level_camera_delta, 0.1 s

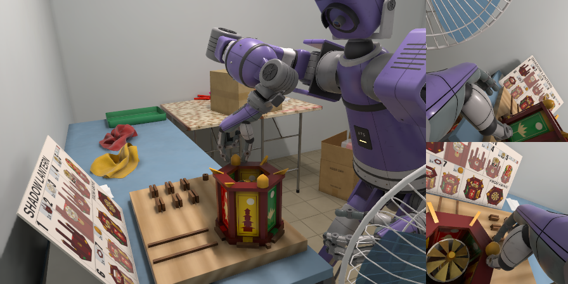R 41 293 732, -1 100 0, -98 -1 17, 16, tips 15 25 125, 17 68 125, 7 45 70, -10 42 61. L 229 373 537, -83 7 55, 55 -11 83, 70, tips 15 -4 124, 21 -89 126, 4 -89 125, -12 -90 122. Base. Camera 486, -2 32 95, 100 5 0

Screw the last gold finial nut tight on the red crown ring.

R500500500500500500491t484507500i514493500m500500499r500500500 L500500500500500500499t500500500i500501500m500500500r500500500 B500500500
